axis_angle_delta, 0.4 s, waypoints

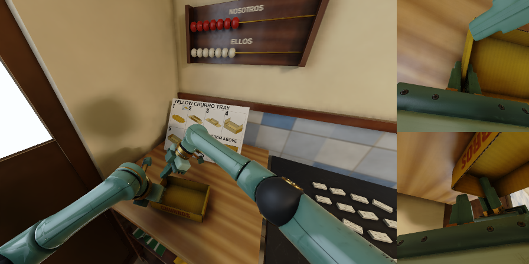R 576 179 833, -20 61 -77, -87 -48 -15, 0. L 523 195 777, 42 -8 -90, -18 -98 0, 9. Base. Camera 227 9 1244, 86 8 -51, 10 -100 0

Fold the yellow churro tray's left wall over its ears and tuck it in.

right position: 0.0 0.4 -1.0; gripper: 0.3
left position: 0.0 0.0 0.1; rotation: -0.10 0.96 -0.26 0.1; gripper: 0.6
